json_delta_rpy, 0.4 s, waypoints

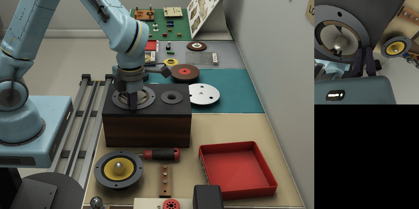R 477 -139 144, 0 -1 -100, 52 -85 1, 7. Base. Camera 570 -805 641, -3 80 -60, 100 4 -1

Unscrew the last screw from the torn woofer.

{"arm": {"position": {"x": 2.8, "y": 2.6, "z": 0.0}, "rotation": {"roll": 0.5, "pitch": 0.2, "yaw": 55.1}, "grip": 0.06}, "base": {"forward": 0.0, "left": 0.1, "turn_left": 0.0}}
